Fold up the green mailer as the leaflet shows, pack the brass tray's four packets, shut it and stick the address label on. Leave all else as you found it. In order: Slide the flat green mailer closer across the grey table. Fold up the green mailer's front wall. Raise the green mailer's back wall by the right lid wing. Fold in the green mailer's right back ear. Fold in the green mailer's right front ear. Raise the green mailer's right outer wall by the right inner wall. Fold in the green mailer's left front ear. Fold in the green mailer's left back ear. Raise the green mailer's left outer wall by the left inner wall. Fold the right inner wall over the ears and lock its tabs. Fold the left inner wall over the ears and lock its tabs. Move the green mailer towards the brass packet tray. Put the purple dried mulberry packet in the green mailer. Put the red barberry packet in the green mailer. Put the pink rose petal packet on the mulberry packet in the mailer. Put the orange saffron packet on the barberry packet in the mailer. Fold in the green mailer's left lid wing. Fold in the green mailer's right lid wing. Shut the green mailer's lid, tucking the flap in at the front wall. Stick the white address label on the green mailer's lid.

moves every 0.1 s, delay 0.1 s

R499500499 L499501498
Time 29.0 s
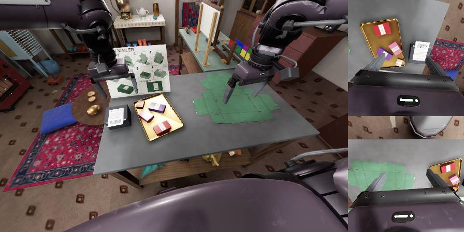C552 R561574328500600500404500473110e603497265 L447578338500600500404500473110e420500266 E485552

B500498500
B500494500
R500501498 B499487500
B498481500
L503500499 B498474500
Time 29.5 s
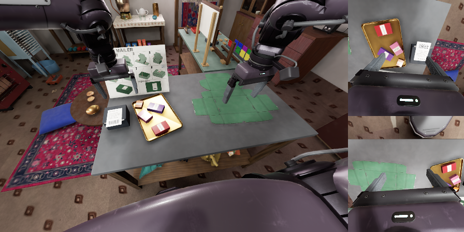C552 R561574328500600500404500473110e604497265 L448579338501600500404501473110e421500266 E485552

B498469499
B498464499
B497459499
B497454500
B497450500
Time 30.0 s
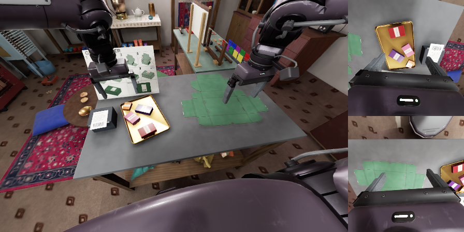C552 R561574328500600500404500473110e604497265 L448579338501600500404500473110e420500266 E485552

B496446500
B496443499
R501501499 B496441499
B496440499
B496438499
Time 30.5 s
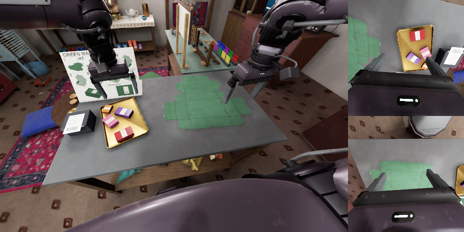C552 R561575328500600500404500473110e603497265 L447579338500600500404500473110e420500266 E485552

B496437499
B496438500
B495437498
B495439499
B496441499
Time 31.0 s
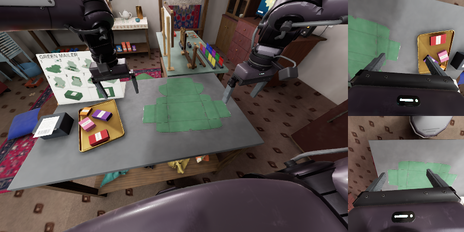C552 R561575330500600500404500473110e603497269 L448578340500600500404500473110e421501271 E485552

B497444501
B497448501
B497453501
B497457499
B497461499
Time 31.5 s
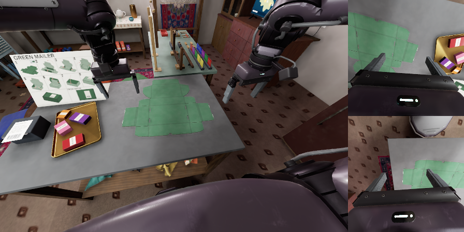C552 R563575330500600500404500473110e606498268 L450579339501600500404500473110e424501270 E485552

B497466499
B498472499
B499479500
B499485500
B499490500
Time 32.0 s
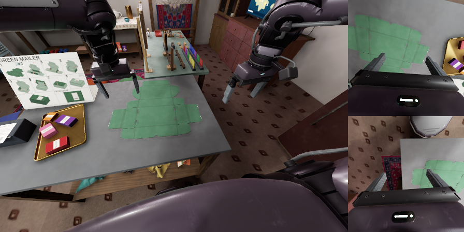C552 R562575330500600500404500473110e605498268 L449579339501600500404500473110e423501270 E485552

hold
hold
hold
hold
hold
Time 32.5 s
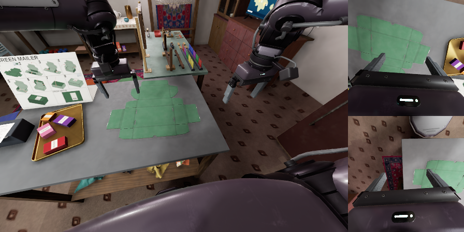C552 R563575330500600500404500473110e606498268 L449579339501600500404501473110e424501270 E485552

hold
hold
hold
hold
hold
R501499501e497494499 L501498502e495496496
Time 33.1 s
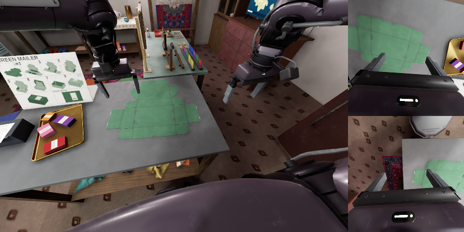C552 R563575330500600500404500473110e606498268 L449579339501600500404500473110e424501270 E485552

R502493501e497488499 L501493501e495490496
R502487501e497482499 L501487501e494484496
R501482501e496477499 L501482501e495480496
R501478502e495475499 L501477502e496477496
R501477502e495474499 L501476502e496476495
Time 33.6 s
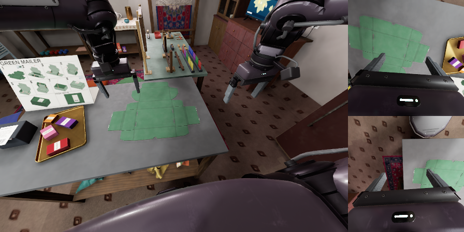C552 R563574330500600500404500473110e606496268 L449578339501600500404500473110e424499270 E485552

R501478501e495474499 L501478501e496477495
R501482501e496476499 L501482501e494479496
R501483502e497477500 L501482502e494479496
R501482502e497477500 L500481502e494479496
R501481502e496476499 L501481502e495478496
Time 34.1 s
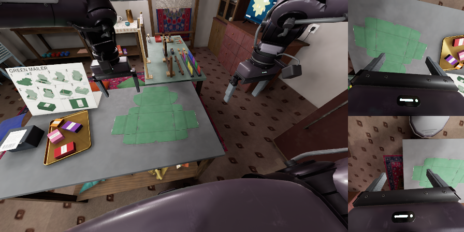C552 R563573330500600500404500473110e606496268 L450577339501600500404501473110e425499270 E485552

R501481501e496476499 L501481502e495478496
R501481501e497476499 L501481501e494478496
R501482501e497476500 L501481501e493479496
R502482501e497476499 L501481502e494478496
R502482502e497476500 L500481502e494478496
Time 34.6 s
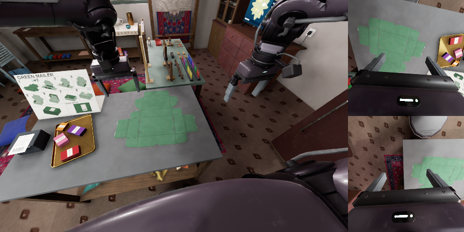C552 R563573330500600500404500473110e606496268 L450577339501600500404500473110e425499270 E485552

R501481502e496476500 L501481502e494478496
R501481502e496476500 L501481502e494478496
R501483502e497476500 L501483502e493479496
R501488501e498479501 L501488501e492481497
R501494501e498486501 L501494501e492488497
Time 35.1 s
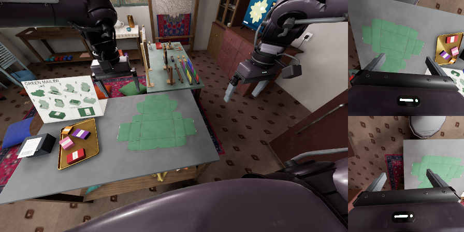C552 R563574330500600500404500473110e606497268 L450578339501600500404501473110e425500270 E485552

hold
hold
hold
hold
hold
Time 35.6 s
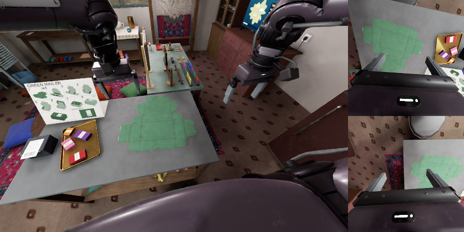C552 R563575330500600500404500473110e606498268 L450579339501600500404500473110e424501270 E485552

R502501502 L501501502
R503502504501501501500
R505502508502502503500
R508503512503502505500
R512504517504503507500
R515505521505505509500e513512494
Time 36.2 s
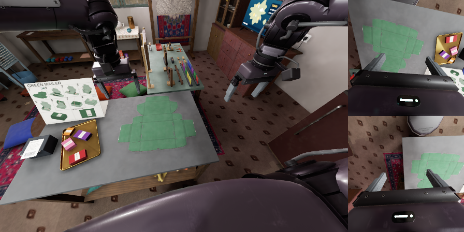C552 R565575333494600504403496476110e611502267 L450579339501600500404501473110e425501271 E485552

R518508524506506510500e515516494
R520511526507507511500e518522494
R521516529507508512500
R522521532507508513500
R520528533507508513500
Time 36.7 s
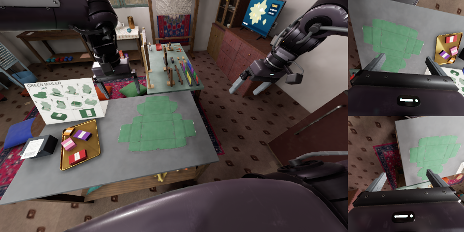C552 R575581347475595517404477487110e622517266 L450579339501600500404501473110e424501271 E485552

R517535533507508513500e518543503
R512542533506508512500e516548506
R505548533505507511500e510548512
R497554533504506509500e505548516
R487557532504505507500e501546520
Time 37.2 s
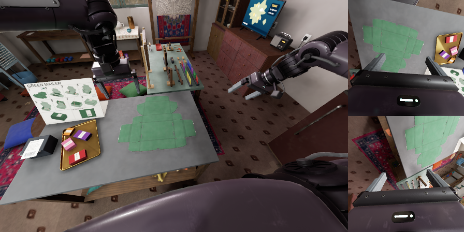C552 R581602364457585532410456496110e628544272 L449579339501600500404500473110e424501271 E485552

R477559530503503505500e494544522
R469558528502501503500e489539527
R462557525501500501500e484535530
R456551524502498499500e480530531
R454548520503496497500e477526531
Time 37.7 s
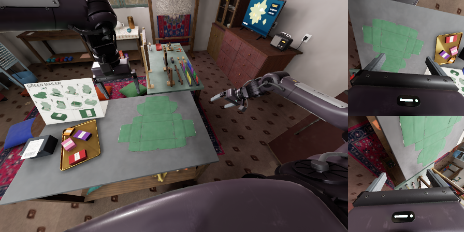C552 R567630378453580536413450498110e623562283 L449579339501600500404500473110e424501270 E485552

R453542518503496495500e475520530
R455536516504495494500e473515531
R458529514504495493500e473510528
R462523513504495493500e474506525
R467518512505495493500e476504522
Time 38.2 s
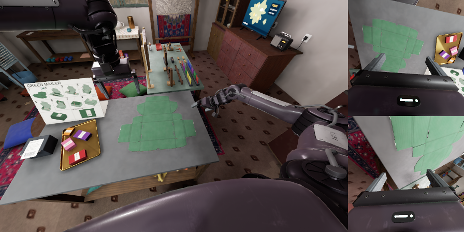C552 R540652387458583537409460486110e606574302 L450579339501600500404500473110e424501270 E485552

R473515510505495493500e478501519
R479511509504496494500e481500515
R484507507503497496500e485499512
R489505505502498497500e489499508
R495503504502499498500e493499505
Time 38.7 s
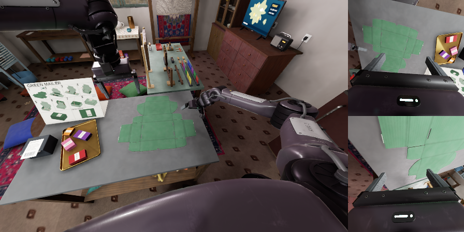C552 R528657391463584540407471476110e598574309 L450579339501600500404500473110e425501270 E485552

R499503502
hold
hold
hold
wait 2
R501503501
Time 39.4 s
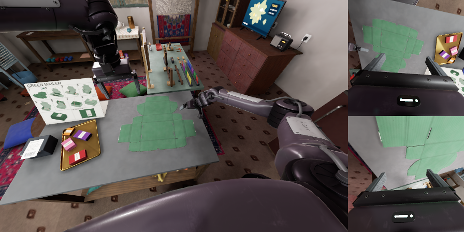C552 R526658392465584541407473475110e597575310 L450579339501600500404500473110e424501270 E485552

R501503502
hold
hold
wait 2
L502503503500502500500
L503507506501506499500
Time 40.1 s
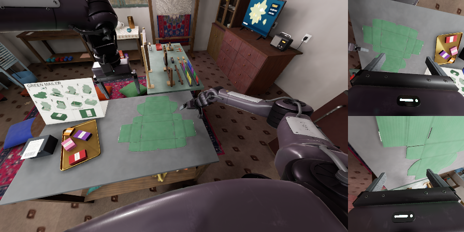C552 R526659392465584541407473475110e597575310 L450579339501600500404501474110e425501270 E485552

L504511510502510497500
L504514513503513496500e486511502
L506518516504517495500e484515505
L507522519505521494500e482517506
R501502501 L508524522507523494500e481519506
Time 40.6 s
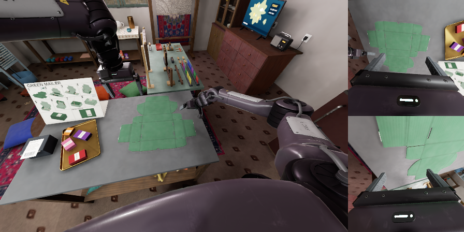C552 R526658392465584541407473475110e597575310 L452586345508600504400508499110e420507274 E485552

L509527524509525494500e480523506
L508529526511526493500e478527505
L507531528514526493500e476530504
L505532529516526495500e476532503
L502533529518526496500e477534502
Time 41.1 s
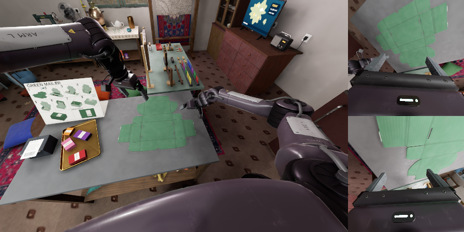C552 R526658392465584541407473475110e597575310 L456601359525595517413514548110e412523279 E485552

L499534529520525497500e476536499
L495535528521522499500e476537496
L490536527522519502500e477539494
L484536525522517504500e479540492
L478536523522515507500e480536489
